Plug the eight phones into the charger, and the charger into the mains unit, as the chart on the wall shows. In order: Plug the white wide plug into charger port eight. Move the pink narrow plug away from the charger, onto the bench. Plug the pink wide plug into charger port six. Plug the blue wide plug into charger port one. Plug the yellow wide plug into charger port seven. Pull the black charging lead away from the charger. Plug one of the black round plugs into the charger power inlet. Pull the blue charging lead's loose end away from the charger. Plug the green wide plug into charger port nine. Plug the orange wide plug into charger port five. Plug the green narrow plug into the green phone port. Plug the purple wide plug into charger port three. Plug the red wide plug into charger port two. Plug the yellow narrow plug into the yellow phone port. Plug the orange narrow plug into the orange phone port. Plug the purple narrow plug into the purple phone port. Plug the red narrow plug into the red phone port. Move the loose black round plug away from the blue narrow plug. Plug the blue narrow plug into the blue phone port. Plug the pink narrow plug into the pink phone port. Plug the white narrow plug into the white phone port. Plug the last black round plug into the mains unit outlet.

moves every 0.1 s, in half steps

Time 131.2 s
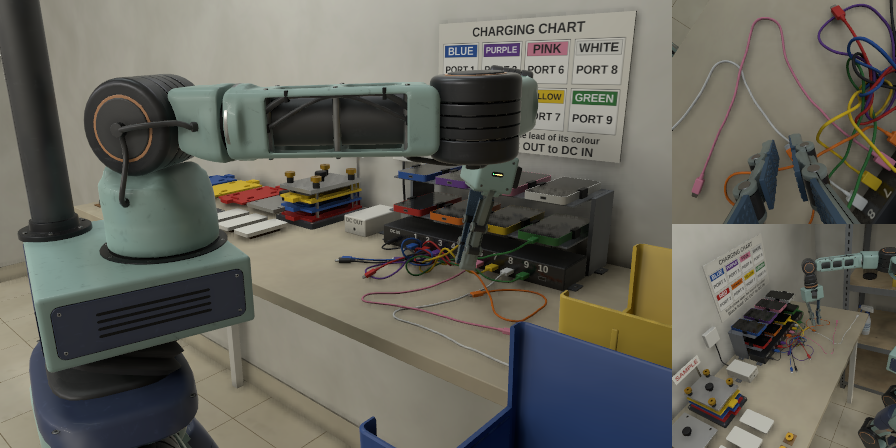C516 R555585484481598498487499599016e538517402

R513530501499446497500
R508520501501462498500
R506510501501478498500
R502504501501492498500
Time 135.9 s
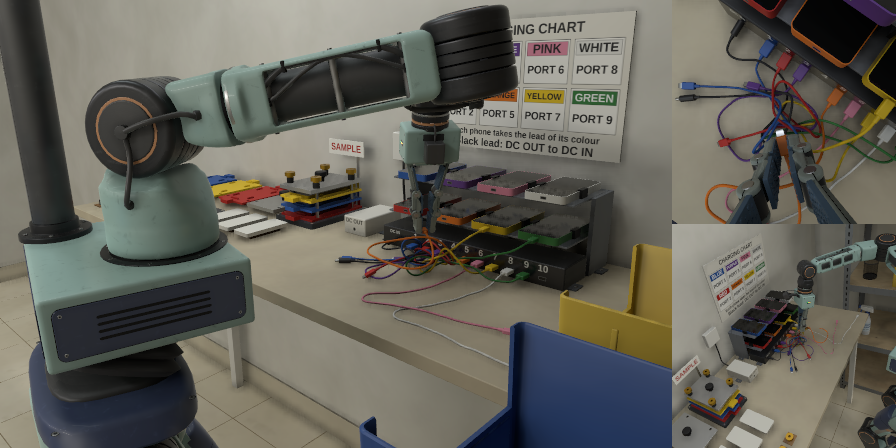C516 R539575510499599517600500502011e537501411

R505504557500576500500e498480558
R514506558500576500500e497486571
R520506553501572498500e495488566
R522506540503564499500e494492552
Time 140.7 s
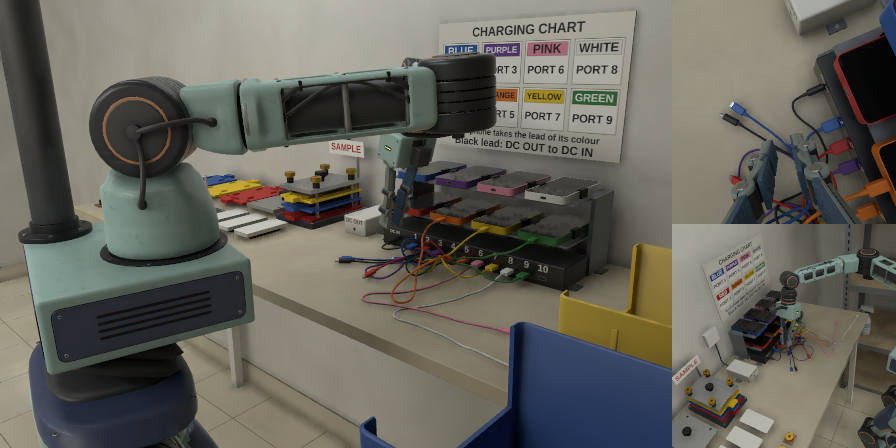C516 R526580531481596519575501566019e538513430

R498534505504438502500e497538527
R503528503502454501500
R504520502502470501500
R502508501502486501500
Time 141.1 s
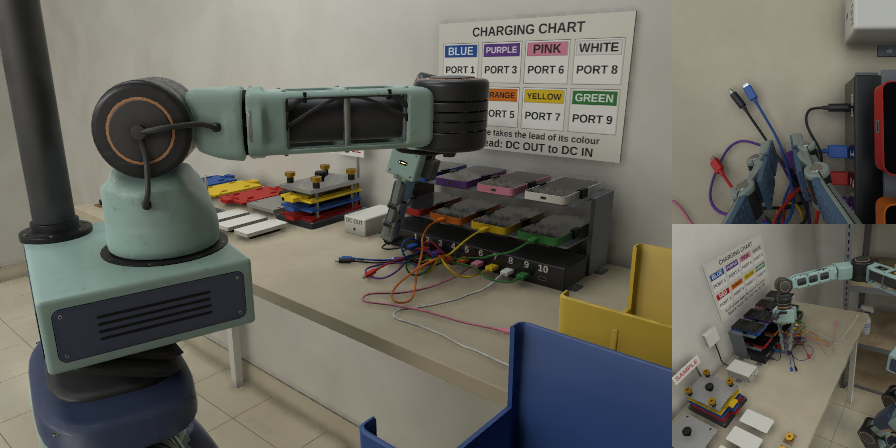C516 R526586533474595513546500589019e537519435

R500502500500496500500
hold
hold
R499510506498498495500
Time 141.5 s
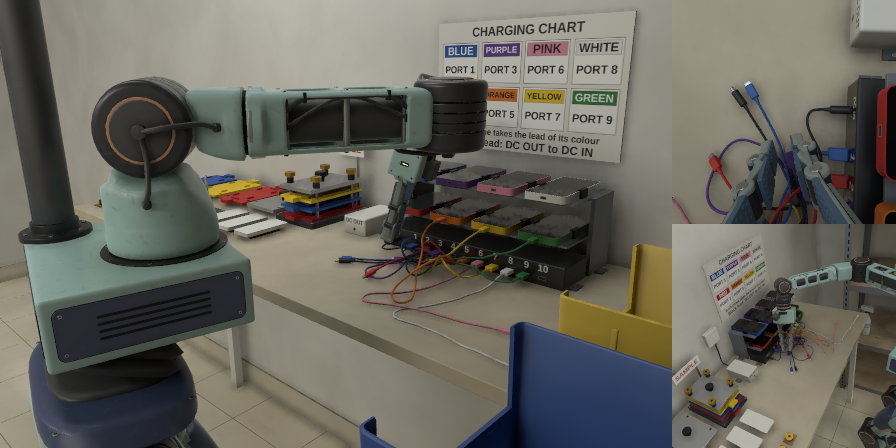C516 R526586533473595513544500590019e537519436

R496520514498494490500
R494526519496492489500
R494530519496492489500
R494532513497494492500
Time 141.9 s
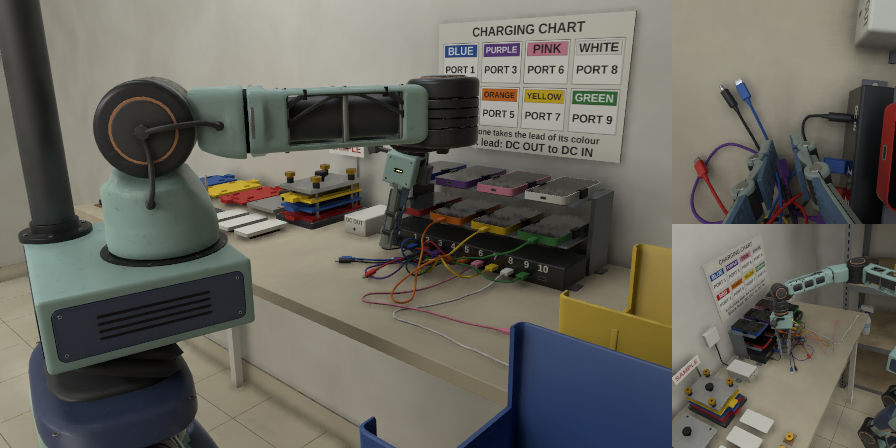C516 R525592536479597509539500592019e536519442

R498532505e497520507
R498524495
R497516488
R497508481
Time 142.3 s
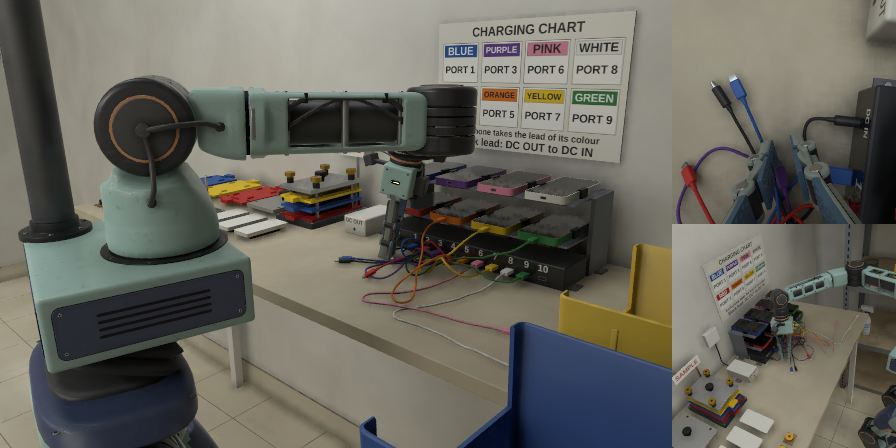C516 R525597535481598508538500592019e536522442

R504502482
R514502484
R521502487
R523502488
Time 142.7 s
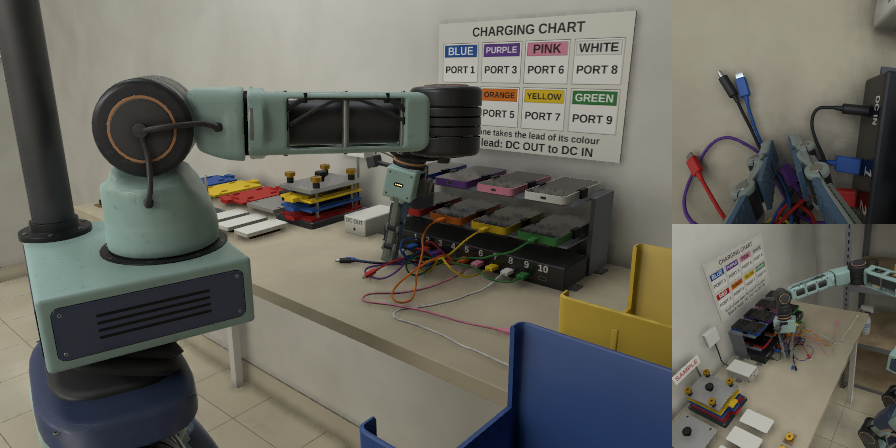C516 R527597532481598508538499592019e537522439

R522502490
R516502494
hold
hold
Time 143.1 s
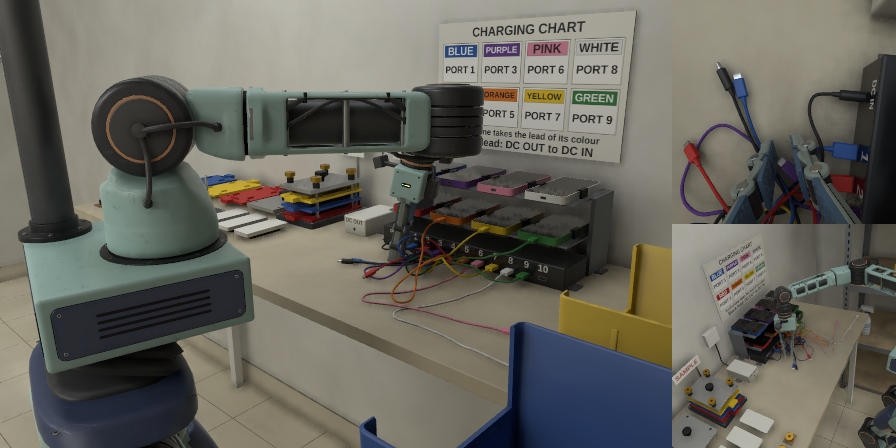C516 R529597531481598508538500592019e537522438

hold
hold
hold
hold
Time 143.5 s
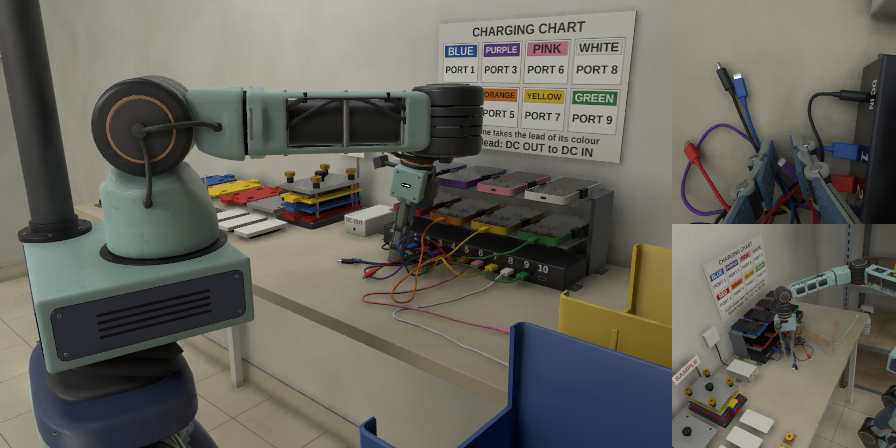C516 R529597531481598508538500592019e537522438

hold
hold
hold
hold
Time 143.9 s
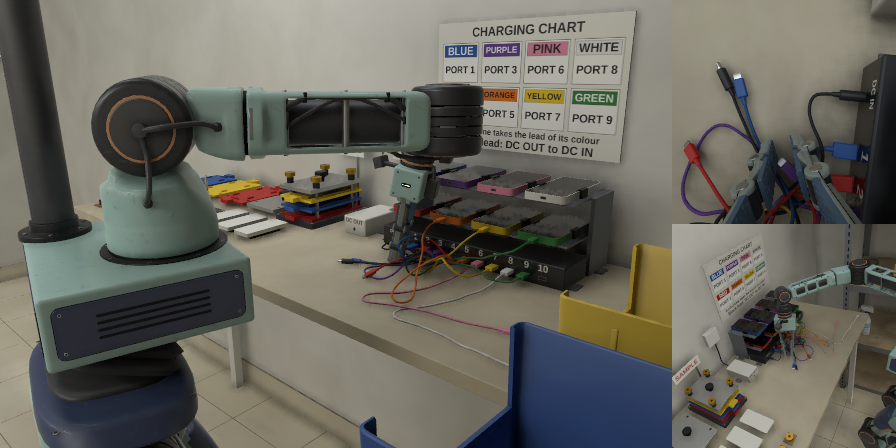C516 R529597531481598508538500592019e537522438

R501502498500500500510
R499502497
hold
hold
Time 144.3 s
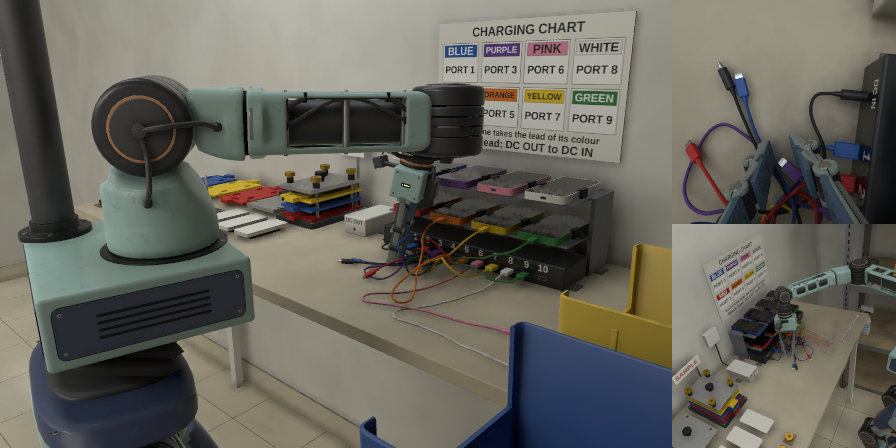C516 R529597531480598508538500592027e537522437

hold
R499498502
R499496502
R499496502
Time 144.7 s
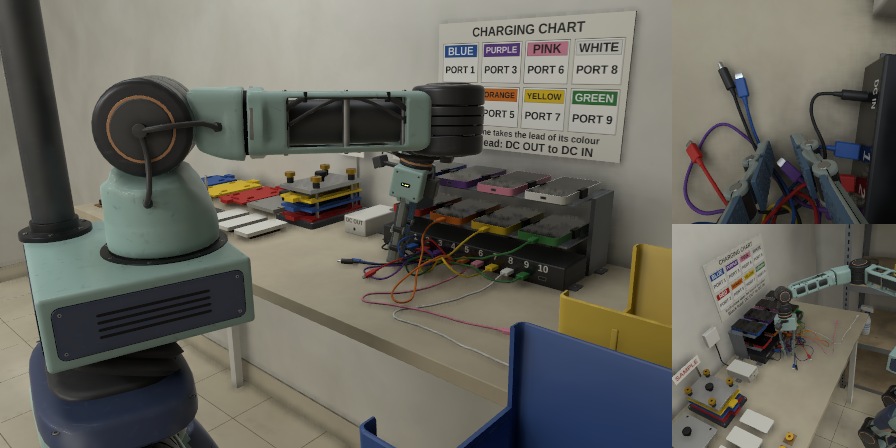C516 R529597531481598508538500592028e537521437

hold
R502498501
hold
hold
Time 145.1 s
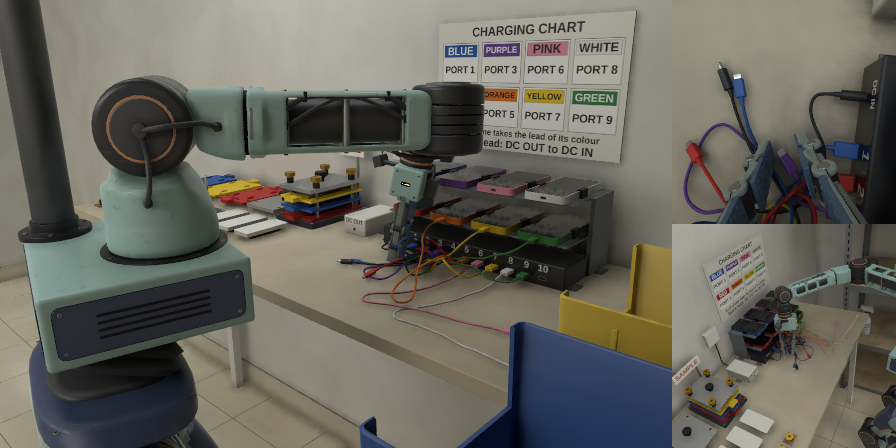C516 R529597531481598508538500592028e537521437

hold
hold
hold
hold
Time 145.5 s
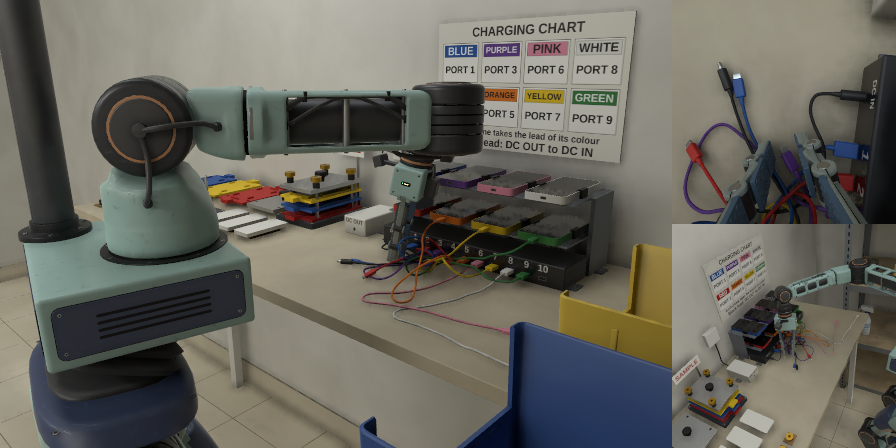C516 R529597531481598508538500592028e537521437

hold
hold
hold
hold
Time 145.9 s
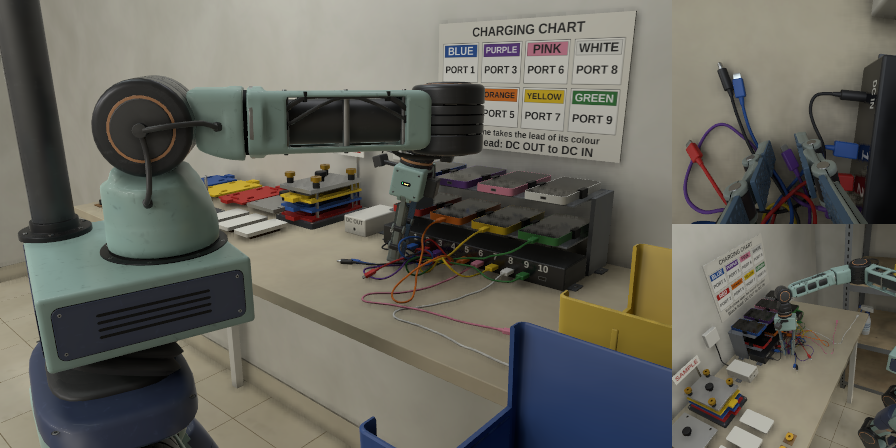C516 R529597531481598508538500592028e537521437

R503500499500496500497
R505502498500492500500
R508502497500492500496
R508502497500492500500e499510502
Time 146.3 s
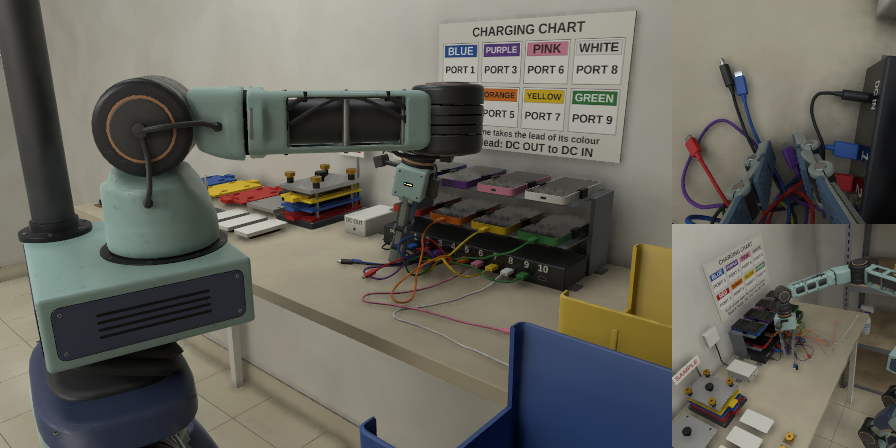C516 R530597530480598507534500594024e537521438

hold
hold
hold
R503502499501500498490
